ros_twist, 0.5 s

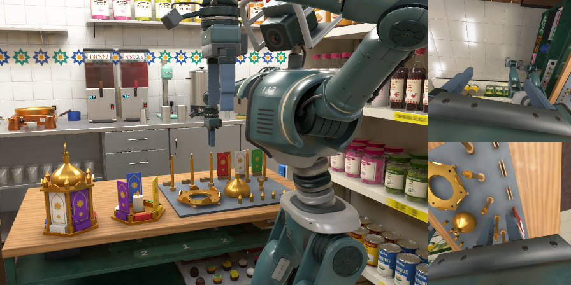R 149 -688 203, 0 0 -100, 7 -100 0, 26. L 305 359 484, 0 0 -100, 0 -100 0, 110. Base. Camera 429 1016 538, -17 -97 -19, -99 17 -1

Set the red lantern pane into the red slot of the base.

right_twist: {linear: {x: -0.115, y: -0.107, z: -0.054}, angular: {x: 0.01, y: 0.00, z: 0.17}}
right_gripper: {position: 0.026}
left_twist: {linear: {x: 0.000, y: 0.000, z: 0.000}, angular: {x: 0.00, y: 0.00, z: 0.00}}
left_gripper: {position: 0.110}
cmd_vel: {linear: {x: 0.000, y: 0.000}, angular: {z: 0.000}}
